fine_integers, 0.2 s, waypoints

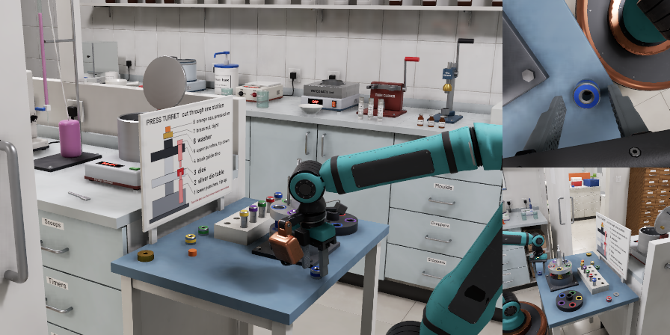R 291 87 828, -2 -14 -99, -99 11 0, 49. Camera -548 1196 1442, 67 -70 -26, -72 -69 1
29133,8689,82777,20279,-22538,1409,4939

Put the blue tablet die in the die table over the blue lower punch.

29134,8737,82741,20278,-22533,1405,1457
